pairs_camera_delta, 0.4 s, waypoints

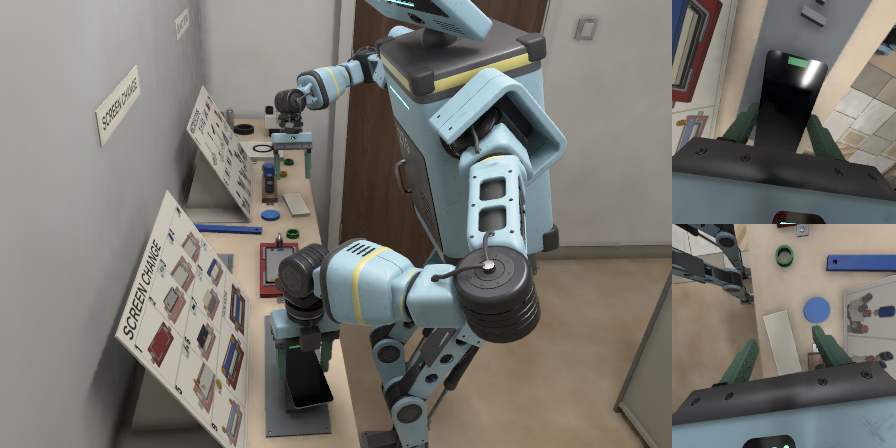R -125 -142 1577, 3 99 15, -97 6 -25, 76. L -58 257 971, -6 88 48, 95 -9 29, 67. Base. Camera 1518, 6 -88 -48

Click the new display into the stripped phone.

R: position x=+0 y=+0 z=+0 | L: position x=-15 y=-72 z=+59 rotation rx=-0.1 ry=+2.2 rz=+1.4 grip=-3 | base forward=+0 left=+0 turn_left=+0.0
